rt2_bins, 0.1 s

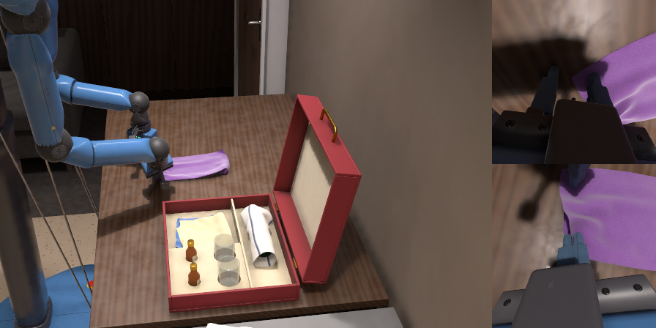R 361 45 26, -3 61 -79, 92 32 21, 2. L 325 160 13, 3 -2 -100, 86 -50 3, 42. Base. Camera 366 -1736 1172, 14 84 -53, 99 -16 1

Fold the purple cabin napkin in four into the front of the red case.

0 128 128 128 128 128 128 255 128 128 128 128 128 128 140 128 128 128
